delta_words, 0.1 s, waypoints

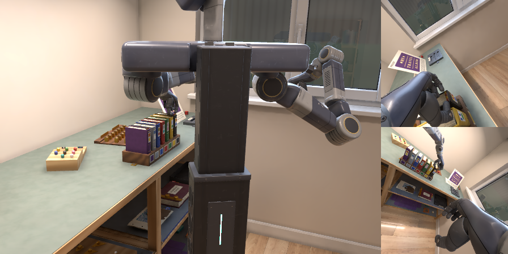R 436 300 1460, -2 99 14, -72 -11 68, 50, tips 15 14 124, 21 79 125, 4 79 125, -13 80 122, -27 82 109. L -77 434 1718, 13 99 -6, -36 -1 -93, 14, tips 17 -26 106, 17 -67 108, 7 -43 74, -10 -41 63, -22 -39 59. Base. Camera 590, 0 28 96, 100 -2 0

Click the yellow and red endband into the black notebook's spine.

R right 0 tipaway 0 open 1t500500500i500501500m500500500r500500500l500500500 L left 1 up 1 tipaway 1 cw 1 tipleft 2 open 1t500501500i499500500m500500500r500500501l500500500 B500500500
